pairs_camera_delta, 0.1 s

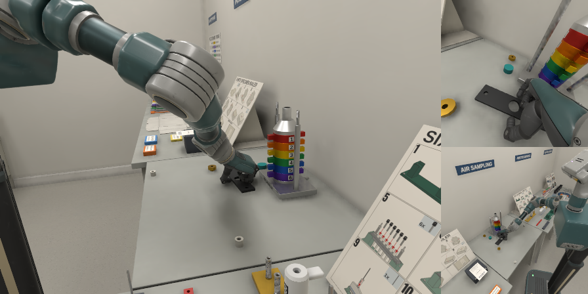R 58 109 916, -4 79 61, 96 -14 25, 31, tips 16 16 107, 16 78 108, 6 44 74, -10 40 66, -22 39 60. Base. Camera 388, -5 -95 -31

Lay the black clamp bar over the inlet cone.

position x=+0 y=+2 z=+0 rotation rx=-0.1 ry=+0.0 rz=+0.0 grip=-2 thumb thumb_x=+0 thumb_y=+2 thumb_z=-1 index index_x=+0 index_y=-3 index_z=-1 middle middle_x=+0 middle_y=+0 middle_z=+0 ring ring_x=+0 ring_y=+0 ring_z=+0 little little_x=+0 little_y=+0 little_z=+0
